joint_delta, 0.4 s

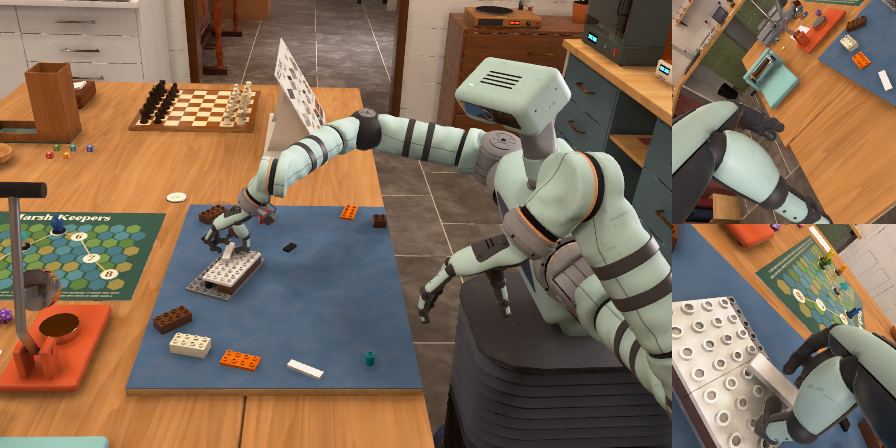R joints 110 46 -82 75 87 -78 87, 725 -101 52, 0 0 -100, 100 -7 0, 16, tips 14 20 91, 14 59 92, 6 37 62. L joints -24 95 99 113 151 -130 75, 369 422 303, 0 0 -100, -100 0 0, 81, tips 13 10 103, 18 -89 104, 3 -90 105. Torso joints 93. Base. Camera 566 1036 775, -5 -87 -50, -100 4 3

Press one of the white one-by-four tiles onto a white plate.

R498498500497497503499493t500505500i500494499m500500500 L500501499500499501499500 B500500500
